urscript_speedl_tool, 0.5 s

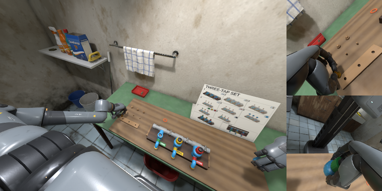R 512 492 96, 1 100 2, -93 1 -37, 36, tips 16 20 124, 26 73 125, 6 72 124, -14 43 56. L -166 626 435, 0 100 1, -60 0 -80, 0, tips 17 -33 107, 24 -51 109, 6 -45 67, -13 -41 59. Base. Camera 702, 0 69 72, 100 0 0

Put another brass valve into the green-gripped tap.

speedl(in_tool([0.000, 0.000, 0.000, 0.00, 0.00, 0.00]), a=5) # right
rq_move(199) # right
set_thumb([0.000, 0.000, 0.000]) # right
set_index([0.000, 0.000, 0.000]) # right
set_middle([0.000, 0.000, 0.000]) # right
set_ring([0.000, 0.000, 0.000]) # right
speedl(in_tool([0.056, -0.045, -0.091, 0.00, 0.00, 0.21]), a=5) # left
rq_move(255) # left
set_thumb([0.000, 0.000, 0.000]) # left
set_index([0.000, 0.000, 0.000]) # left
set_middle([0.000, 0.000, 0.000]) # left
set_ring([0.000, 0.000, 0.000]) # left
set_base([0.000, 0.000, 0.000])
